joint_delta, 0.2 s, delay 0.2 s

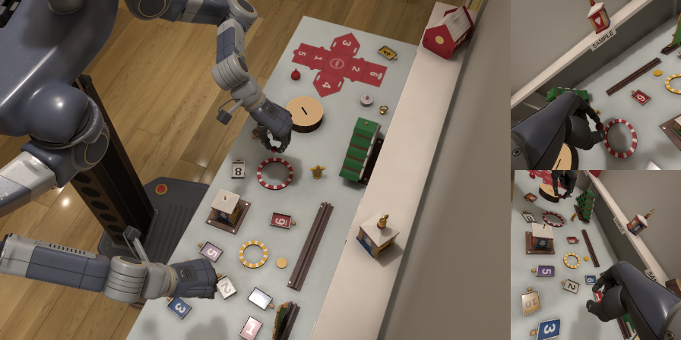R joints 107 100 -115 115 119 -33 -48, 330 -360 153, 0 0 -100, 83 55 0, 8, tips 15 30 124, 16 62 125, 6 44 74, -10 40 66, -21 39 60. L joints 37 49 -91 118 20 -84 61, 419 31 134, 1 -8 -100, -98 20 -3, 6, tips 15 -31 125, 16 -60 125, 7 -43 70, -10 -41 63, -21 -39 57. Torso joints 594. Base. Camera 566 -665 1208, -14 49 -86, 98 21 -4

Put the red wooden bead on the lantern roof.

R501501502501502498500499t500500500i500501500m501500500r500500500l500500501 L252487550487438361638494t501496499i500503499m500500500r500500501l501500501 T499
